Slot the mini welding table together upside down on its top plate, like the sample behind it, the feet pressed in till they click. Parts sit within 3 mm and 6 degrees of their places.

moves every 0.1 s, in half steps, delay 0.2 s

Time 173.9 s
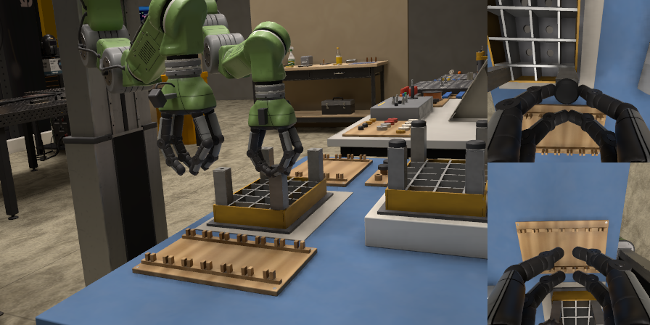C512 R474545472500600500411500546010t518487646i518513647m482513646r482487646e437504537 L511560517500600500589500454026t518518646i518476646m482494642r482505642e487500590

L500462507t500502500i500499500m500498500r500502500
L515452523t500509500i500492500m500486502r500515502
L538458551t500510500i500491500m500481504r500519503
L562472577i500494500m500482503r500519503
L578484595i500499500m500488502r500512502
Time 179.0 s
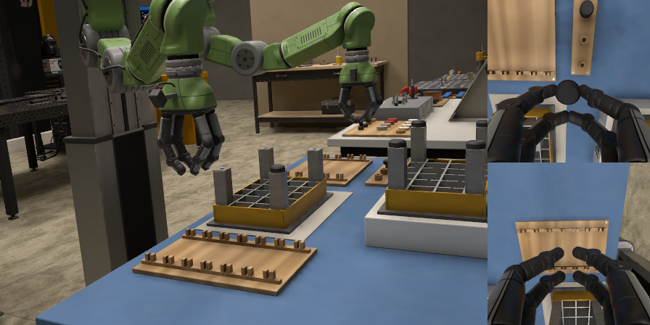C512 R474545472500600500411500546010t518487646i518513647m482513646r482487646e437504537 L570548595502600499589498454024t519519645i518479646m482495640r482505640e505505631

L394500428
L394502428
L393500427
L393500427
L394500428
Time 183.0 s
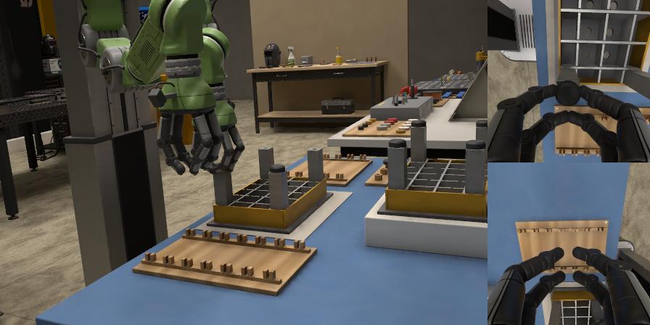C512 R474545472500600500411500546010t518487646i518513647m482513646r482487646e437504537 L481561533501600500589499454024t518519645i518479645m482495640r482505640e473515607

L499508506t500479491i500532486m500518489r500482489
L499496506t499496499i500507499m500504499r500496499
L499494506t499501500i500500501m500499500r500501500
L501492504t500501500i500499500m500499500r500501500
L501472504t500501499i500499499m500499499r500501499
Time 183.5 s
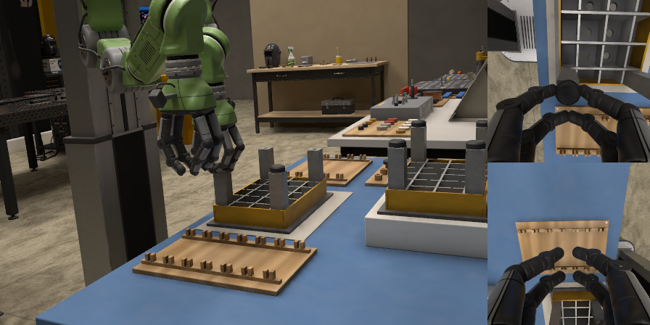C512 R474545472500600500411500546010t518487646i518513647m482513646r482487646e437505537 L481560533500600501589500454026t519520646i518477646m482494641r482506641e473515607

L507454510t500502499i500499499m500498499r500502499
L531454530t500508500i500494499m500487502r500513502
L562466551t500509501i500493500m500482504r500518504
L585478569i500495501m500482505r500518505
L599488579t500503501m500487504r500513504
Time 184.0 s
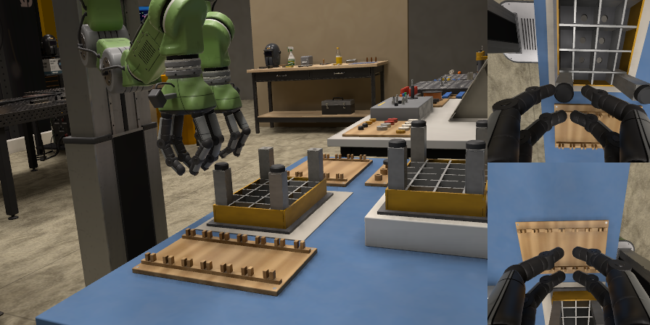C512 R474545472500600500411500546010t518487646i518513647m482513646r482487646e437504537 L486552537500600499589499454036t518525645i518473646m482487642r482513642e474513609

L605494584m500492502
L603498586r500504501
L602500584
L602500584
L605500584r500501500
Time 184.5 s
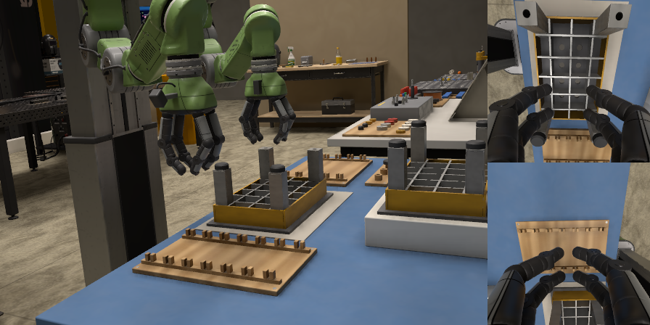C512 R474545472500600500411500546010t518487646i518513647m482513646r482487646e437504537 L513549558500600499589500454044t518530646i518470647m482471646r482529647e480512623

L606500586
L606500586
L605500584
L605502584
L603500586
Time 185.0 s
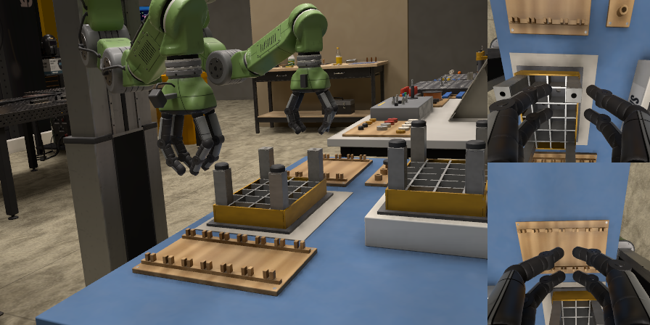C512 R474545472500600500411500546010t518487646i518513647m482513646r482487646e437504537 L541549580500600499589500454044t518530646i518470647m482470646r482530647e487510630

L603500586
L605500584
L605504584
L603508586
L599524583
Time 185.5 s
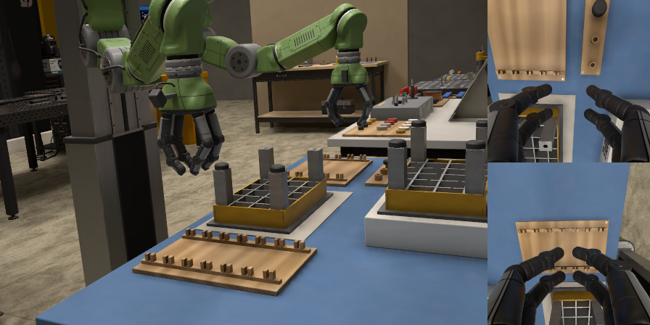C512 R474545472500600500411500546010t518487646i518513647m482513646r482487646e437504537 L570549602499600500589500454044t519530646i518470647m482470646r482530647e501507633

L595546577
L577574564
L558598548
L534610530
L516604513
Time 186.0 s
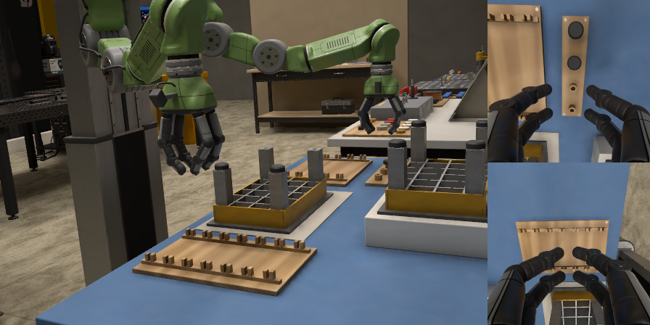C512 R474545472500600500411500546010t518487646i518513647m482513646r482487646e437504537 L594563621499600500589501454044t518530646i518470647m482470646r482530647e519505637

L503584505
L498558501
L497530499
hold
hold
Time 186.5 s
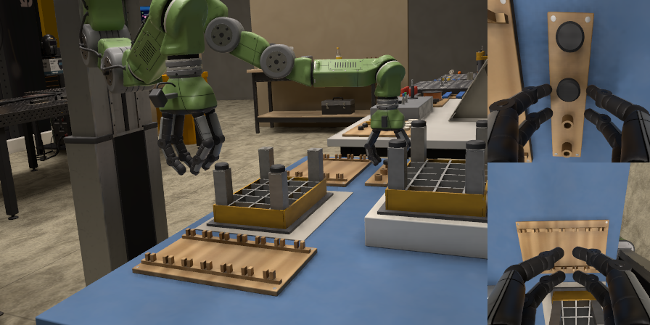C512 R474545472500600500411500546010t518487646i518513647m482513646r482487646e437504537 L598585624499600500589501454044t519530646i518470647m482470646r482530647e523509639

hold
hold
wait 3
Lt500495500i500506500m500505500r500495500
Lt500489500i500511500m500511500r500489500
Lt500488500i500512500m500511500r500488500
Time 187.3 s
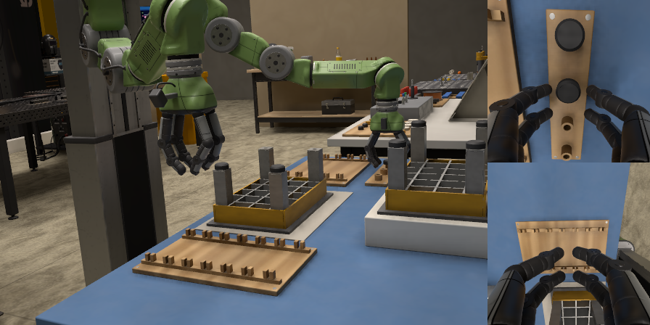C512 R474545472500600500411500546010t518487646i518513647m482513646r482487646e437504537 L598585623500600500589500454044t519530646i518470647m482470646r482530647e523509639

Lt500489500i500511500m500512500r500488500
Lt500492497i500513495m500511496r500489496
Lt500479490i500532484m500527486r500473486
Lt500468481i500546470m500538474r500462474
Lm500531479r500469479
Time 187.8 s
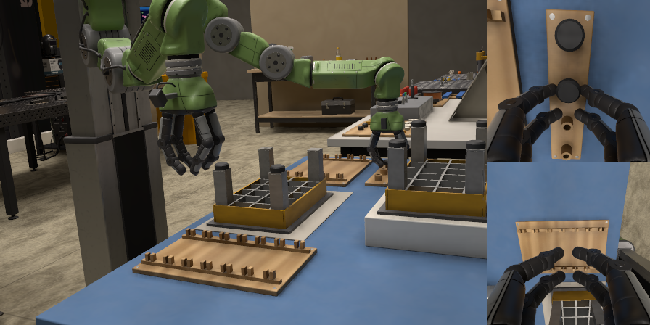C512 R474545472500600500411500546010t518487646i518513647m482513646r482487646e437504537 L598585623500600500589500454027t519521647i518478647m482486645r482514645e523509639

Lt500465480i500548469m500529481r500471480
L497498499t500471486i500542477m500522488r500477488
Lt500477490i500535483m500515493r500485493
Lt500483494i500526490m500507498r500493498
hold
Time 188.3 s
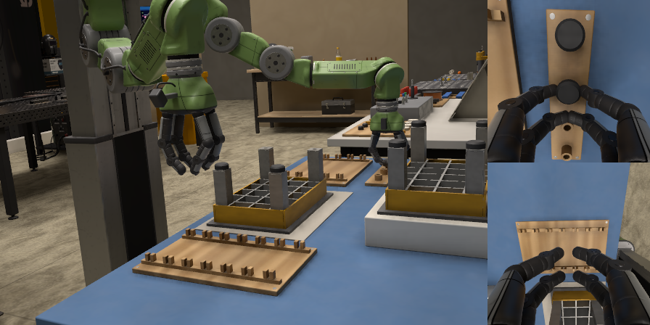C512 R474545472500600500411500546010t518487646i518513647m482513646r482487646e437504537 L598586623500600500589500454025t519519646i518479646m482495640r482505641e523509639

hold
L498498501
L498494501
L498476501
L497448499
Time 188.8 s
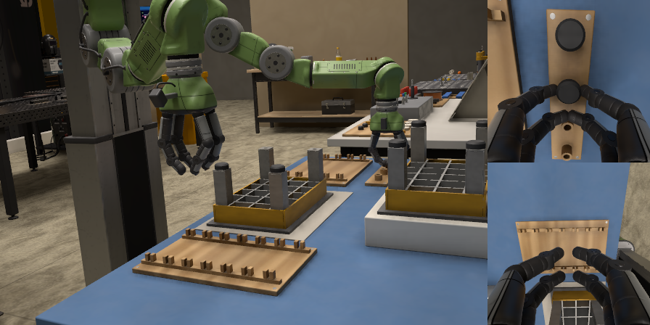C512 R474545472500600500411500546010t518487646i518513647m482513646r482487646e437504537 L598585624500600500589500454026t519520646i518479647m482494642r482506642e523509639

L492418495
L486392490t500479492i500530487m500512494r500488494
L470384476t500476490i500534484m500516491r500484491
L452390460t500473487i500538480m500519488r500481488
L433412441t499471486i500541477m500522486r500478486
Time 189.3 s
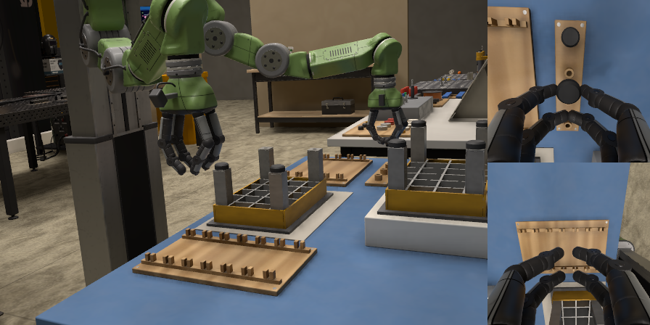C512 R474545472500600500411500546010t518487646i518513647m482513646r482487646e437504537 L596565622501600500589499454025t519520646i518479647m482494642r482506642e520508638

L419436426t499469484i500544474m500525484r500475483
L408462417t500468483i500546472m500526482r500474482
L403482413i500545473m500526483
L401494414m500525483r500474483
L400498412
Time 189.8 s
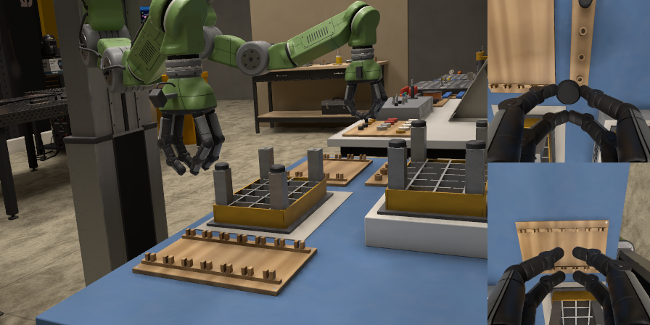C512 R474545472500600500411500546010t518487646i518513647m482513646r482487646e437504537 L576548603502600500589498454024t518519646i518479646m482495641r482505641e508506634

L400502412
L401506414
L406512418
L416518426
L435524444
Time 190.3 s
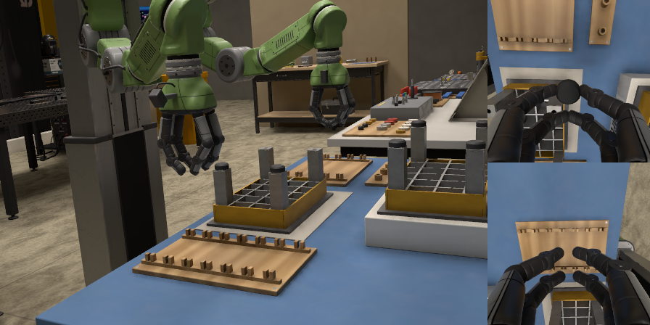C512 R474545472500600500411500546010t518487646i518513647m482513646r482487646e437504537 L549548580501600500589499454024t519519646i518479646m482495641r482505641e494509628

L462532470
L482528488t499471486i501543476m500523486r500477486
Lt499474488i501539480m500519489r500480489
L499502503t499480492i501531486m500511494r500488494
L498500504498500501500t500485495i501524491m500505498r500495498
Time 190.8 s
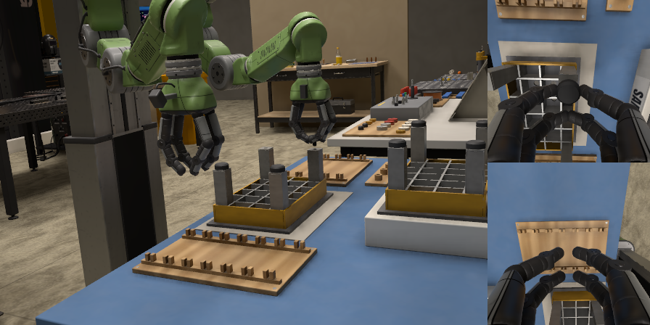C512 R474545472500600500411500546010t518487646i518513647m482513646r482487646e437504537 L537555569500600500589500454025t519519646i518479646m482495641r482505641e489514625

Li501524491
Li501524491
L499500503
L501504504
L502508506
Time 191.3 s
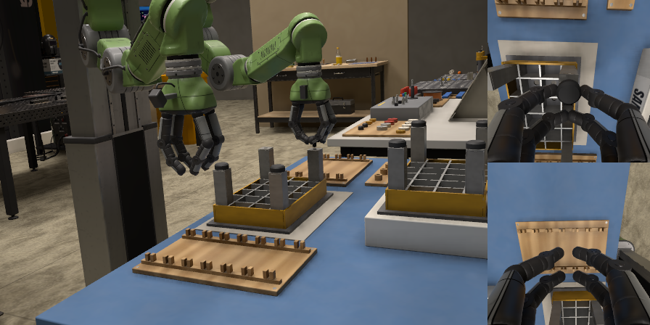C512 R474545472500600500411500546010t518487646i518513647m482513646r482487646e437504537 L537555569500600500589500454026t518521647i518479647m482494642r482506642e489514626

L499510506
L499510503i501523492m500505498
L499510503
L499510503
L498510501
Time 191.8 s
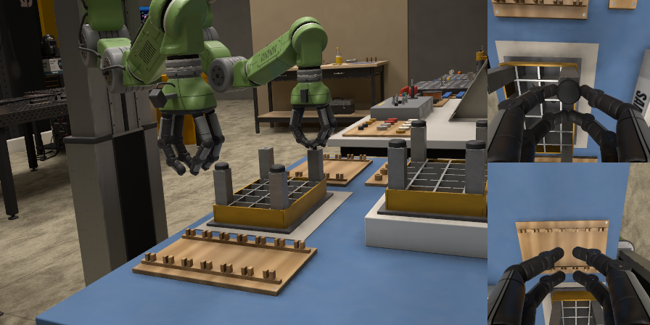C512 R474545472500600500411500546010t518487646i518513647m482513646r482487646e437504537 L537557569500600500589500454026t518520647i518479647m482494642r482506642e489515626

L498510501
L498510504t500485495m500505498r500496498
L498512504t500484494i500524490m500506497r500494497
L499516503t500482492i500528488m500510495r500490495
L499520503t500479491i500532486m500513493r500487493
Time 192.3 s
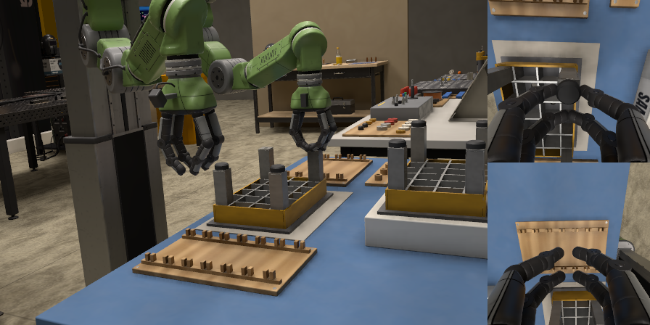C512 R474545472500600500411500546010t518487646i518513647m482513646r482487646e437504537 L537560569500600500589500454026t518520647i518479647m482494642r482506642e489516626

L498522504t500476489i500537483m500518490r500482490
L498522504t500471485i500543476m500524484r500476484
L498522504t500467482i500547471m500528480r500471480
hold
Lt500467482i500548470m500529480r500471479
Li500549470m500529479r500471479
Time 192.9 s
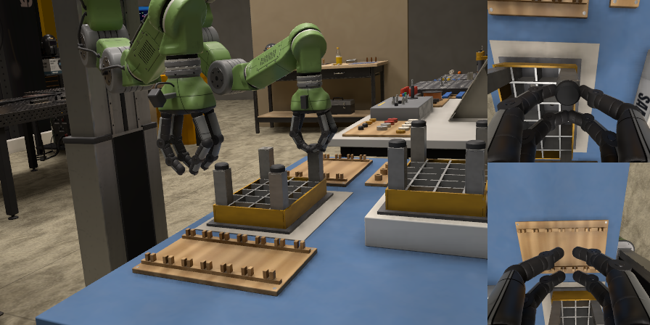C512 R474545472500600500411500546010t518487646i518513647m482513646r482487646e437504537 L538561569501600500589499454024t518518645i518478646m482495641r482505641e489517626

L498512504t500482493i500528489m500516491r500484491
L498500504t500501500i500501500m500501500r500499500
L497494502i500499500m500499500r500501500
L497494502t500501500i500499500m500499500r500501500
L498482504t500501500i500499500m500499500r500501500
L499462506t500502500i500499500m500498500r500502500
L512454518t500509500i500492500m500485502r500515502
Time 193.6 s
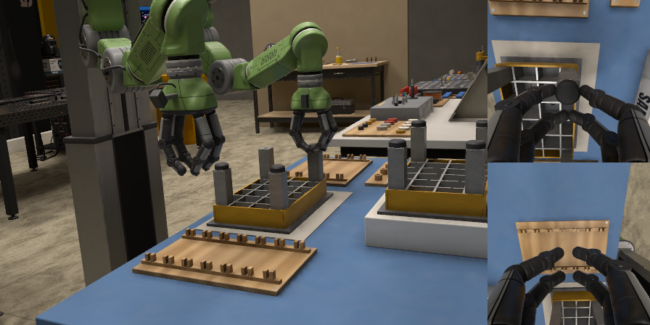C512 R474545472500600500411500546010t518487646i518513647m482513646r482487646e437504537 L538560569500600500589500454029t518521646i518476646m482493642r482507642e489516626

L535462539t500509500m500481503r500519503
L559472562t500506501i500495500m500482504r500518504
L576482580i500499500m500488503r500512503
L585490590
L588494591m500496501r500504500
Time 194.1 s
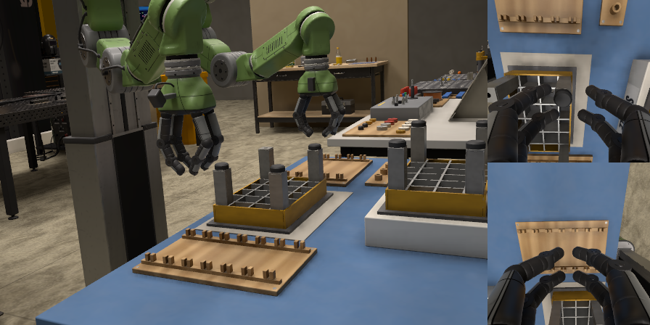C512 R474545472500600500411500546010t518487646i518513647m482513646r482487646e437504537 L545551577500600499589500454045t518530646i518469646m482477645r482523645e491511628

L586498592t500501500r500502500
L586498592
L586500592
L588498591
L587502589
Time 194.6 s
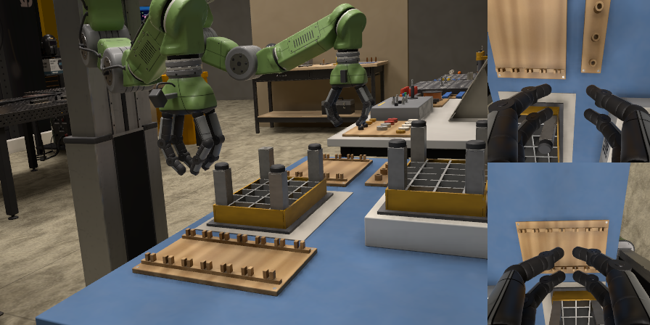C512 R474545472500600500411500546010t518487646i518513647m482513646r482487646e437504537 L569549601499600499589500454045t518530647i518469646m482470647r482530646e502508633

L587508589
L583522587
L578540583
L567566571
L552590554
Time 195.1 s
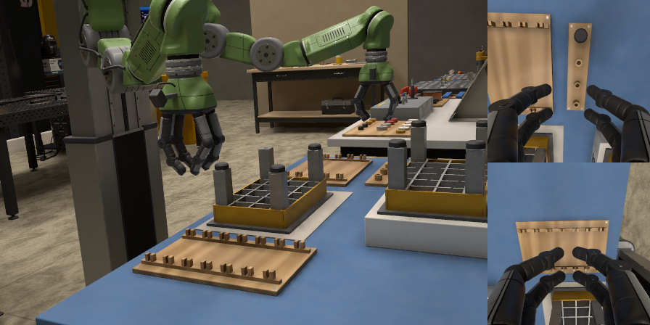C512 R474545472500600500411500546010t518487646i518513647m482513646r482487646e437504537 L592552625499600499589501454046t518531647i518469646m482470647r482530647e519503640

L533602536
L516602518
L505590504
L499566498
L496538498
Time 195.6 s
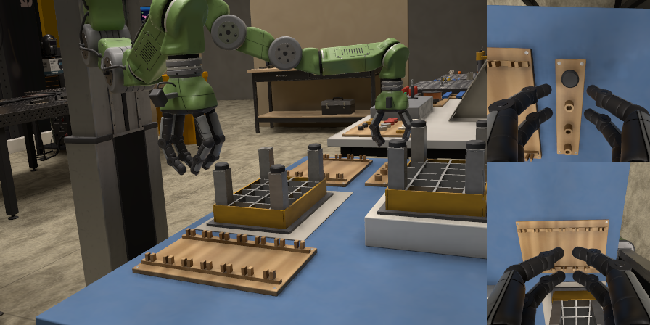C512 R474545472500600500411500546010t518487646i518513647m482513646r482487646e437504537 L605576638498600500589502454045t518531647i518469646m482470647r482530647e530504645

L496516498
hold
hold
hold
Lt500494500i500505500m500506500r500494500
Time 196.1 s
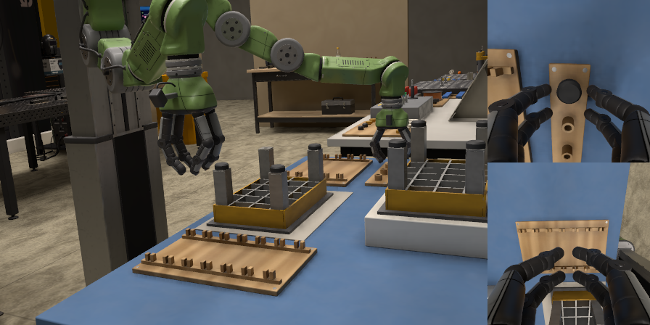C512 R474545472500600500411500546010t518487646i518513647m482513646r482487646e437504537 L605586638500600500589500454045t518531647i518469646m482470647r482530647e530505644

Lt500488500i500511500m500511500r500489500
Lt500487500i500512500m500512500r500488500
Lt500489500i500512500m500512500r500489500
Lt500500499i500499500m500506500r500495500
Lt500497499i500503499m500501500r500499500
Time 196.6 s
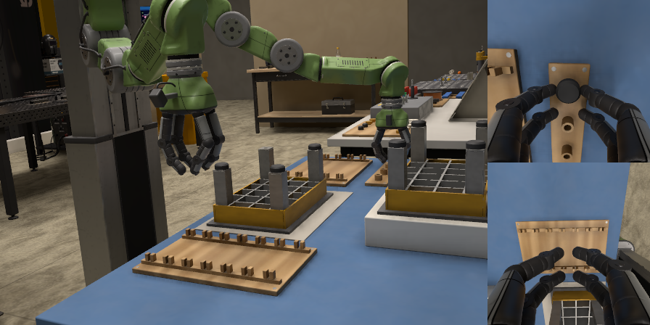C512 R474545472500600500411500546010t518487646i518513647m482513646r482487646e437504537 L605586638500600500589500454029t518521647i518477647m482480647r482520647e530505644

Lt500484494i500521492m500516493r500484493
Lt500472488i500537482m500531482r500469483
Lt500464480i500547471m500540472r500460472
Lt500467482i500545473m500528481r500472481
Lt500468484i500543476m500526484r500474484
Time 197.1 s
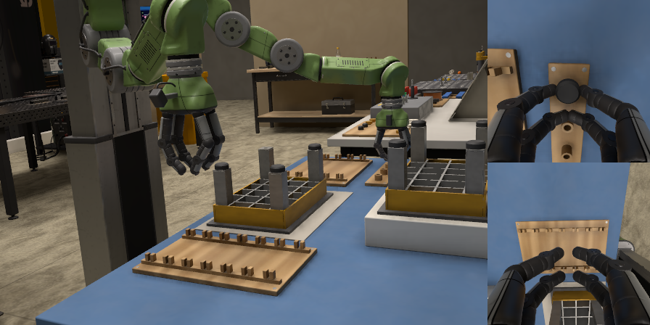C512 R474545472500600500411500546010t518487646i518513647m482513646r482487646e437504537 L605586638500600500589500454025t518519647i518478647m482495642r482505642e530505644

Lt500470484i500542477m500524485r500476485
Lt500470485r500476486
Lt500471486i500541478m500523486r500477486
hold
Li500540479
L497496499t500472487i500539480m500522487r500478487
L497492499
L496474501t500475489i500536483m500518490r500482490
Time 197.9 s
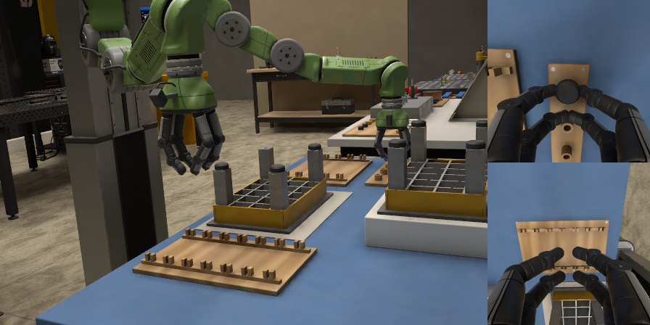C512 R474545472500600500411500546010t518487646i518513647m482513646r482487646e437504537 L606586638500600500589500454025t519519647i518478647m482495641r482505641e530505644

L496446501t500481493i500527490m500510496r500490496
L492418498t500486495i500520493m500504499r500496499
L483390492t500484494i500524491m500507497r500493497
L465380480t500481493i500527489m500511495r500489495
L442388466t500479492i500530488m500513493r500487493
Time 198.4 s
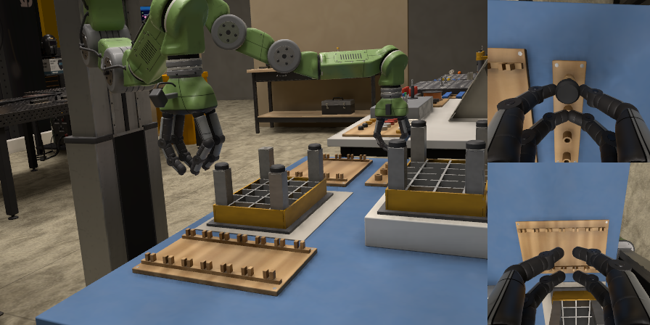C512 R474545472500600500411500546010t518487646i518513647m482513646r482487646e437504537 L605575638500600500589499454026t519519647i518477647m482494642r482506642e528505644

L421412451t500477490i500532485m500516491r500484491
L404440441t500476489i500534484m500517490r500483490
L391464432
L386482431i500533485m500516491r500484491
L385494429t500477490
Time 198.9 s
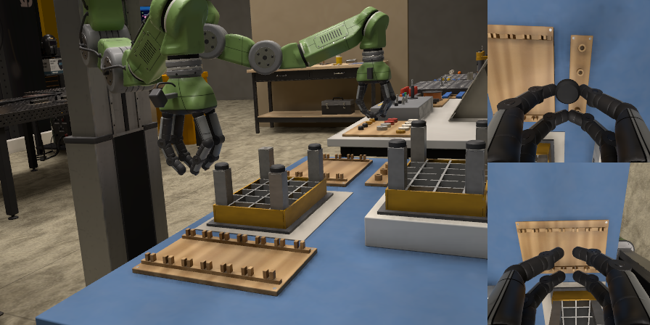C512 R474545472500600500411500546010t518487646i518513647m482513646r482487646e437504537 L588549627502600500589498454025t519519647i518478647m482495642r482505642e513506641

L387500428
L387502428
L387502428
L385500427
L387500425
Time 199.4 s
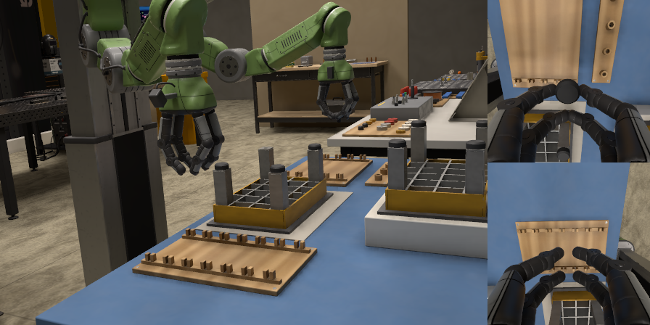C512 R474545472500600500411500546010t518487646i518513647m482513646r482487646e437504537 L557547608501600500589499454025t519519647i518477647m482495642r482505642e490510639

L386502431
L381506441
L382510455
L389518469
L413526483
